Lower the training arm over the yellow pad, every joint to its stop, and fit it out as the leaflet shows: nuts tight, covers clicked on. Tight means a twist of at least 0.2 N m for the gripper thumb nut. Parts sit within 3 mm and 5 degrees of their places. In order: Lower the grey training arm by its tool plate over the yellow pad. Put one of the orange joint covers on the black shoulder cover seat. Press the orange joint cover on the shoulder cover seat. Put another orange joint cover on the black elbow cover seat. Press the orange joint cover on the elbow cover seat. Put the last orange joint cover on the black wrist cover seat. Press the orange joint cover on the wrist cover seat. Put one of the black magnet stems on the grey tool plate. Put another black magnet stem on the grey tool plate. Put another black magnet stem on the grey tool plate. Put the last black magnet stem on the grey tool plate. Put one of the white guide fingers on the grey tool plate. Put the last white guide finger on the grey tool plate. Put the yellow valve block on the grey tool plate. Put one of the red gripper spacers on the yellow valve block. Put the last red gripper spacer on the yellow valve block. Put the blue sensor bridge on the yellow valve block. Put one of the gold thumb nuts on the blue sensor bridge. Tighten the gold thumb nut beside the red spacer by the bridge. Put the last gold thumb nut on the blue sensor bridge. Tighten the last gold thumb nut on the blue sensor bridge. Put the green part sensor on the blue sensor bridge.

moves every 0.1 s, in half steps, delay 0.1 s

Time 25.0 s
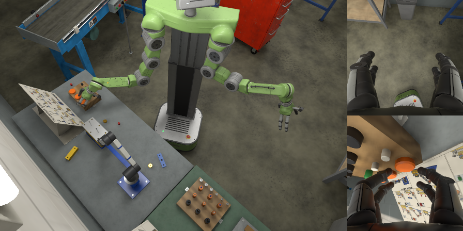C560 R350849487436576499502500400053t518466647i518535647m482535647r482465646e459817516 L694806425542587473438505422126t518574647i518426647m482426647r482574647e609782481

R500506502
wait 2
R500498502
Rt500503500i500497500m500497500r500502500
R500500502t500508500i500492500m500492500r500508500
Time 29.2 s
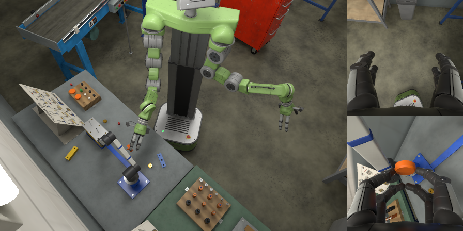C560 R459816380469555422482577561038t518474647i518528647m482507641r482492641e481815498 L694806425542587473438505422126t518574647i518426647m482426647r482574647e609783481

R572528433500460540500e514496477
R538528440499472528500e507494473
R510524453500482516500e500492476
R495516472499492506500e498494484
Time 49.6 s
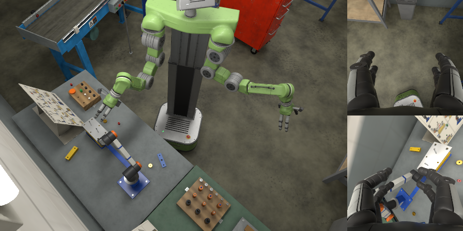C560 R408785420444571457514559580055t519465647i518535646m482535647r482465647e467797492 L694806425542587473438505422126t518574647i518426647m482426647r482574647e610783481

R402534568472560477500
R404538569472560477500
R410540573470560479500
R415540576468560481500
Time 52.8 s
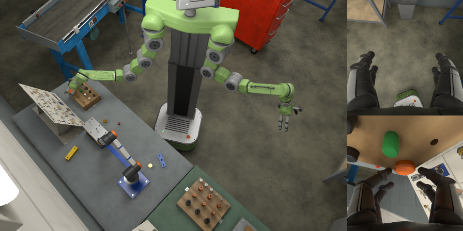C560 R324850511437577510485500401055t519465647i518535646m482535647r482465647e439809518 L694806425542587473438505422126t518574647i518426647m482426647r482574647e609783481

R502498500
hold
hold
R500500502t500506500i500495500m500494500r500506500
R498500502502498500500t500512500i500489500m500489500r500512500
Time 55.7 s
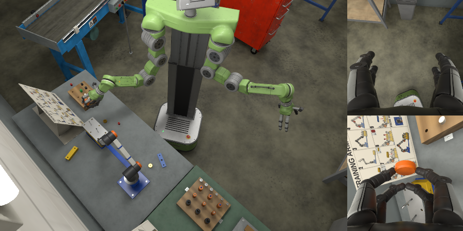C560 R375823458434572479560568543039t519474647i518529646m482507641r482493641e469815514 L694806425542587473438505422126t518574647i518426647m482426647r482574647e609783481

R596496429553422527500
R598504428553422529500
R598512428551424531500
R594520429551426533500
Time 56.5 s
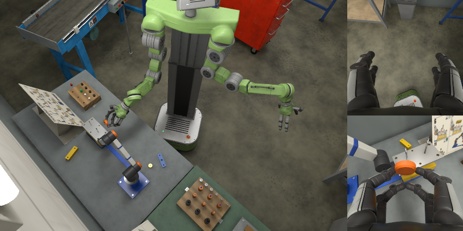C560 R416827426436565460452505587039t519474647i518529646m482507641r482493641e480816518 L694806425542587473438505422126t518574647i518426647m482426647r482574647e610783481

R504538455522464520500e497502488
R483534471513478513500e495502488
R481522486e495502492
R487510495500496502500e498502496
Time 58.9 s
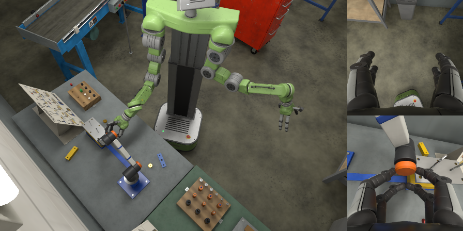C560 R415837412437562453429479567039t518474647i518529646m482508642r482493641e478816512 L694806425542587473438505422126t518574647i518426647m482426647r482574647e610783481

hold
hold
R492500497
R489500493
R489500491
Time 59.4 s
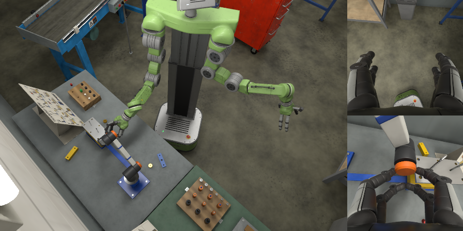C560 R415837412437562453429479567039t518474647i518529646m482507641r482493641e478816512 L694806425542587473438505422126t518574647i518426647m482426647r482574647e610783481

R489500491
hold
hold
hold
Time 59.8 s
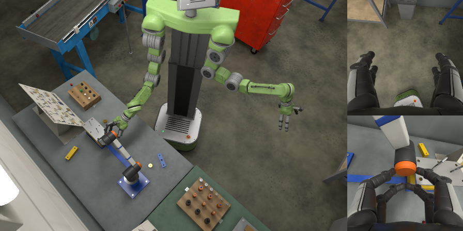C560 R415837411437562453429479567039t518474647i518529646m482507641r482493641e478816511 L694806425542587473438505422126t518574647i518426647m482426647r482574647e610783481

R496500500t501508498i500488498m500499500r500501500
R498500502t500499500i500499500m500499500r500501500
R498500502i500501500m500501500r500499500
R500500504t500499500i500501500m500502500r500498500
Rt500499500i500502500m500503500r500497500
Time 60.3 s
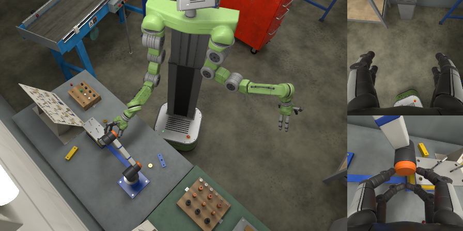C560 R415837412437562453429479567043t518472647i518531646m482508642r482493641e478816512 L694806425542587473438505422126t518574647i518426647m482426647r482574647e610783481

Rt500498500i500502500m500503500r500497500
R500500504t500492500i500509500m500516503r500484503
R501500508t500494500i500508500m500520504r500479504
R504498518t500497500i500504500m500519504r500481504
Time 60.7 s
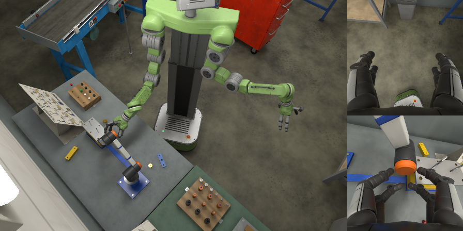C560 R415837412437562453429479567053t518467647i518536647m482517643r482483643e478816512 L694806425542587473438505422126t518574647i518426647m482426647r482574647e610783481

R503496528i500499500m500512502r500488502
R484490538i500497500r500494501
R468488543t501501500i500496500
R472490527m500502500
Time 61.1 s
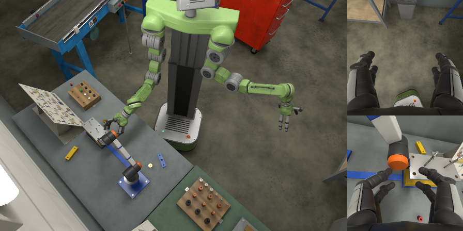C560 R413835418437562453429479567055t518465647i518537647m482532646r482468646e479816516 L694806425542587473438505422126t518574647i518426647m482426647r482574647e610783481

R485496507r500499500
R489500495
R489500491
R489500493
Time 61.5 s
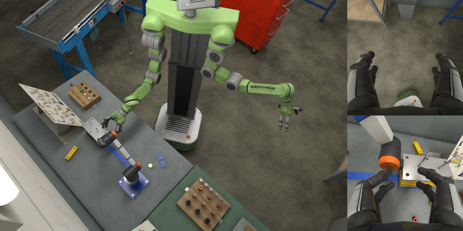C560 R411835420438563453429479567052t518467646i518534647m482534646r482467646e479816517 L694806425542587473438505422126t518574647i518426647m482426647r482574647e610783481

hold
Rt501498500
hold
hold
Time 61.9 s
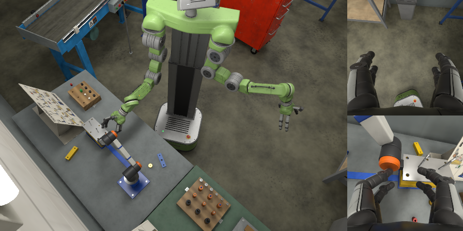C560 R410835420438563453428479566052t518467646i518534647m482534646r482467646e479816517 L694806425542587473438505422126t518574647i518426647m482426647r482574647e610783481

R491500495
R493500495t501501501i500497500m500498500r500502500
R498500502t501507501i500492500m500492500r500508500
R507498509498504498500t501511501i500488500m500489501r500511501
R516486521495508494500t500503500i500496500m500497500r500503500
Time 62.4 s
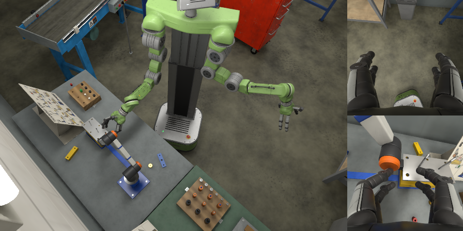C560 R411835420438562453428479566044t518470647i518530647m482529646r482471646e479816517 L694806425542587473438505422126t518574647i518426647m482426647r482574647e610783481

R521474532493512489500t500507498i500489497m500489497r500510497
R507472552486522479500t500513496i500482494m500482494r500518494
R484480568477534468500t500501500i500499500m500500501r500500501
R458490582470548455500t500503500i500496500m500497500r500504500
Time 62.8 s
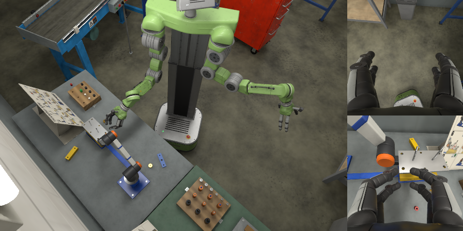C560 R413830428440566455436493576016t519482644i518515643m482515643r482485643e481816521 L694806425542587473438505422126t518574647i518426647m482426647r482574647e610783481

R436500592467560447500t500496502i500508503m500507503r500493503
R425506596467566445500
R421508596469568447500
R421508596471572449500i500502501
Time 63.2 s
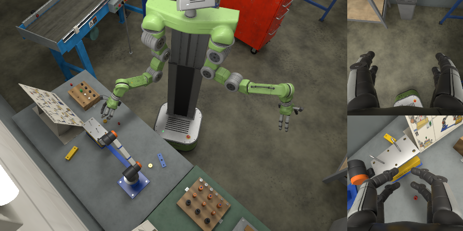C560 R400830448449577462479532592026t519479646i518521646m482521646r482479646e481815522 L694806425542587473438505422126t518574647i518426647m482426647r482574647e610783481

R421508596473574452500
R421506596478576454500
R421508596480578454500
R421508594482580456500
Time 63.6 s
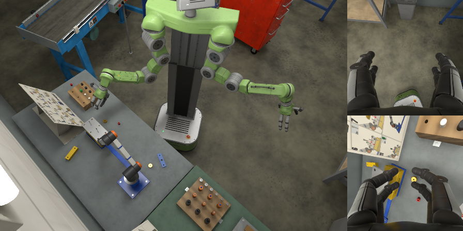C560 R384832468460587470543546578028t519478646i518522647m482522646r482479646e471813518 L694806425542587473438505422126t518574647i518426647m482426647r482574647e610783481

R421508594486582459500
R421508596488582463500
R423508596491584465500
R425508594493586467500
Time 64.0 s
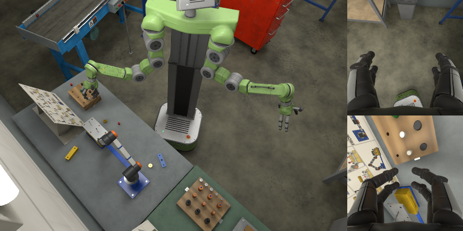C560 R367835489473594480590532530028t519478646i518522647m482522646r482479646e454808517 L694806425542587473438505422126t518574647i518426647m482426647r482574647e610783481

R423506594497586468500
R423508594499586470500
R425510594504586474500
R428518591506584477500
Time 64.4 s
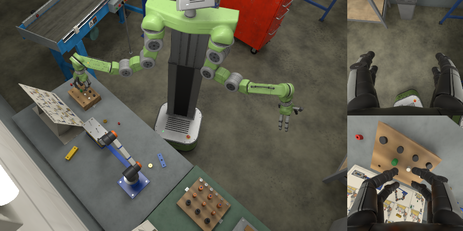C560 R350837509488599490594508467028t519478646i518522647m482522646r482479646e434799520 L694806425542587473438505422126t518574647i518426647m482426647r482574647e610783481

R433526581508580481500
R453538557509564487500
R475546533507544493500
R491550513504524498500
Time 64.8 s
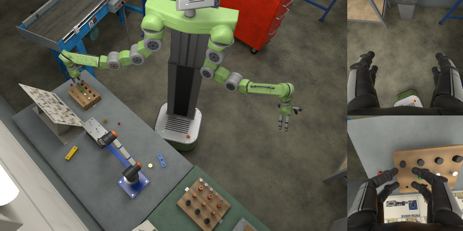C560 R338844524500600499564499423028t519478646i518522647m482522646r482478646e416787525 L694805425542587473438505422126t518574647i518426647m482426647r482574647e610783481

R498542502
R502528498
R500514500
hold
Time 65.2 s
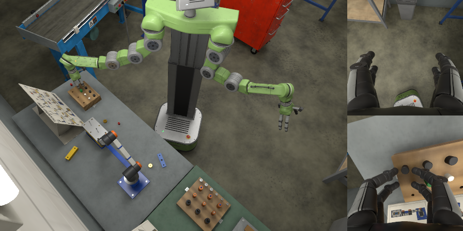C560 R338852525500600500559499419028t519478646i518522647m482522646r482478646e414787525 L694806425542587473438505422126t518574647i518426647m482426647r482574647e610783481

hold
hold
hold
R502498500
R504498500
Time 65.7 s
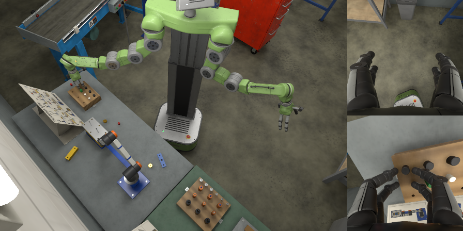C560 R337852525500600500559500419028t519478646i518522647m482522646r482478646e415787525 L694806425542587473438505422126t518574647i518426647m482426647r482574647e610783481

R504498500
hold
hold
R502500502t500502500i500497500m500498500r500502500
R502502502t500504500i500495500m500495500r500505500
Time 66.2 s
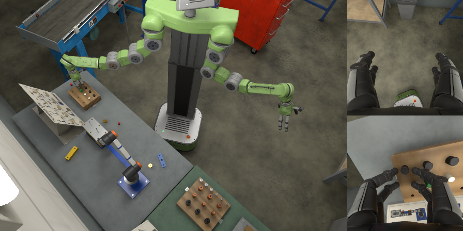C560 R338852525500600500559500419028t519478646i518522647m482522646r482478646e415787525 L694806425542587473438505422126t518574647i518426647m482426647r482574647e610783481

Rt500504500i500495500
Rt500504500i500495500m500495500r500505500
Rt500504500i500495500m500495500r500505500
Rt500504500i500495500m500495500r500505500
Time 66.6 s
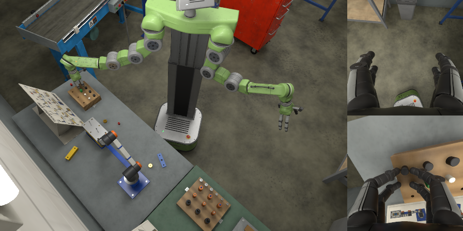C560 R338853525500600500559500419018t519483646i518517647m482517646r482483646e415787525 L694806425542587473438505422126t518574647i518426647m482426647r482574647e610783481

Rt500499500i500499500m500495500r500505500
Rt500501500i500497499m500499500r500501500
Rt500508497i500488495m500491496r500509496
R502498502t500516494i500479490m500482491r500518491
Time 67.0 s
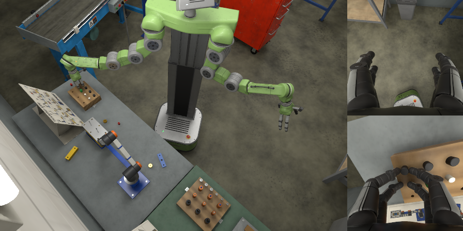C560 R338853525500600500559500419016t519484647i518515647m482512647r482488646e415787525 L694806425542587473438505422126t518574647i518426647m482426647r482574647e610783481

R502490502t500519491i500474487m500478488r500522488
R502478500
R502458500t500518492i500473487m500482491
R502440500
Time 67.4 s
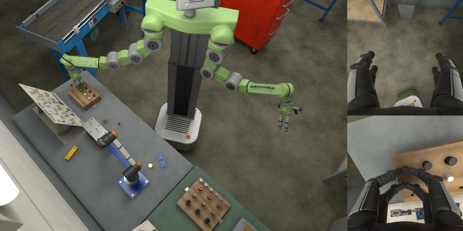C560 R338851525500600500559500419011t519486646i518514646m482505643r482495643e415787525 L694805425542587473438505422126t518574647i518426647m482426647r482574647e610783481

R502430500
R503428494500504498500
R503436468500510498500
R506446439502514498500
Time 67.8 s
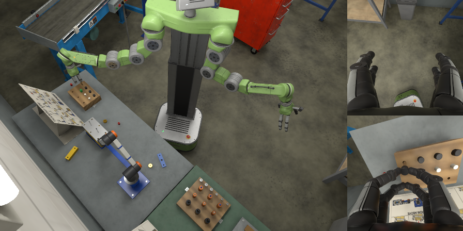C560 R338837524500600500558500419011t519486646i518513646m482505644r482495643e415785525 L694806425542587473438505422126t518574647i518426647m482426647r482574647e610783481

R509458409502518498500
R509466387500522500500
R511472378500524500500
R513476378498524500500
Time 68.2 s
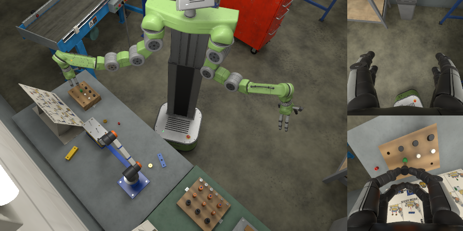C560 R339828506500600501547501412011t519486646i518513646m482505644r482495643e414781516 L694806425542587473438505422126t518574647i518426647m482426647r482574647e610783481

R515480380498524500500
R519478380498524500500
R527478381500522500500
R535478384500522500500
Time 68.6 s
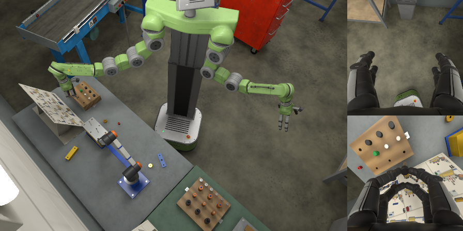C560 R342823479500600500530500405011t519486646i518513646m482505644r482495643e414778502 L694806425542587473438505422126t518574647i518426647m482426647r482574647e610783481

R543476385498524500500
R552474389498524500500
R562476394498524500500
R569476399498524500500
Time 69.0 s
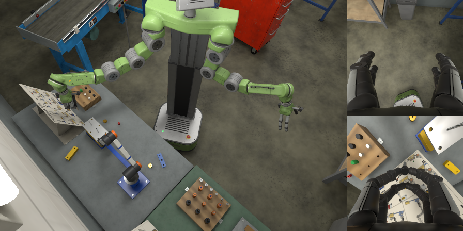C560 R351819454500600501513501401011t519486646i518513646m482505644r482495643e417774489 L694806425542587473438505422126t518574647i518426647m482426647r482574647e610783481

R575478404498522500500
R582478408500522500500
R584478412500524500500
R586480413498524498500
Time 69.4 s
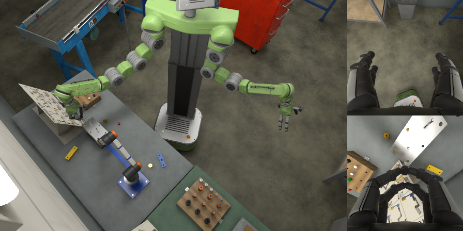C560 R367814432499600500495500400011t519486646i518513646m482505644r482495643e425774478 L694806425542587473438505422126t518574647i518426647m482426647r482574647e610783481

R584488416498522498500
R577496420500520500500
R559512440500516500500
R537526466498512498500
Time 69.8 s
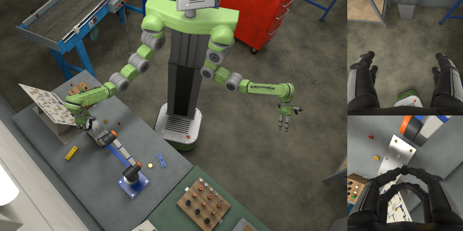C560 R385812413499600500478500403011t519486646i518513646m482505644r482495643e433773468 L694806425542587473438505422126t518574647i518426647m482426647r482574647e610783481

R517524486498506498500
R504514500
R498506504
hold
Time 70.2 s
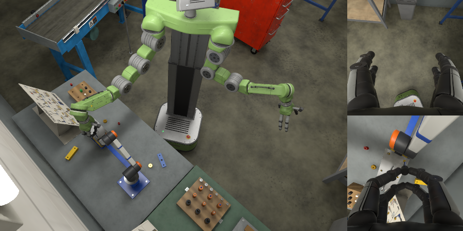C560 R390817407500600500472500404011t519486646i518513646m482505644r482495643e436775466 L694806425542587473438505422126t518574647i518426647m482426647r482574647e610783481

hold
hold
hold
hold
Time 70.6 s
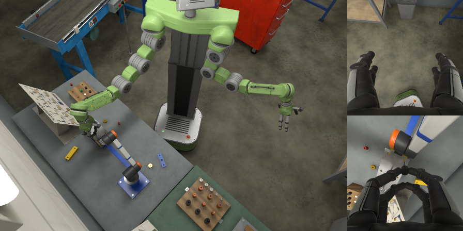C560 R390817407500600500472500404011t519486646i518513646m482505644r482495643e436775466 L694806425542587473438505422126t518574647i518426647m482426647r482574647e610783481

R499498506t500519491i500474488
hold
R500498504500502500500
hold
hold
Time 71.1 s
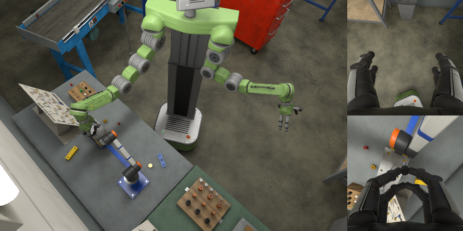C560 R390817408500600500472500404011t519486646i518514647m482505644r482495643e436776466 L694806425542587473438505422126t518574647i518426647m482426647r482574647e610783481

R500510504
R501522506498500500500
R501526506
R500522504
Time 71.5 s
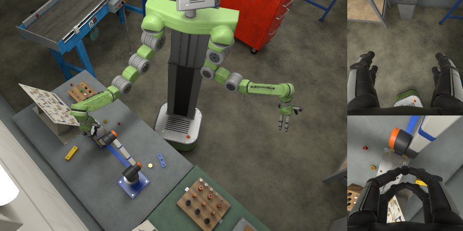C560 R390820408500600500472500404011t519486646i518514647m482505644r482495643e436777467 L694806425542587473438505422126t518574647i518426647m482426647r482574647e610783481

R500518502
R500516502
R500518502
R500524502
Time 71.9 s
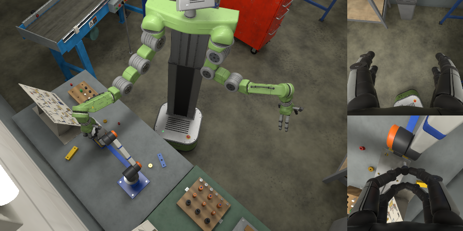C560 R390824408500600499472499404011t519486646i518514647m482505644r482495643e437779467 L694806425542587473438505422126t518574647i518426647m482426647r482574647e610783481

R500532504
R500538502
R502538502
R502530502
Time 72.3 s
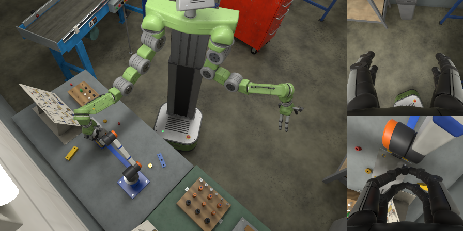C560 R390831408500600500472500404011t519486646i518514647m482505644r482495643e437781468 L694806425542587473438505422126t518574647i518426647m482426647r482574647e610783481

R500522504
R500512504
R500504502
hold
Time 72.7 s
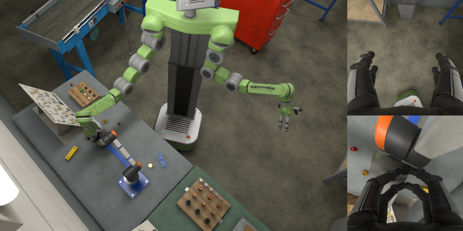C560 R390837408500600500472500404011t519486646i518514647m482505644r482495643e438783469 L694806425542587473438505422126t518574647i518426647m482426647r482574647e610783481

hold
hold
Rt500510496i500486495m500491496r500509496
R500496504t500499500i500499500m500499500r500501500
Ri500501500m500501500r500499500
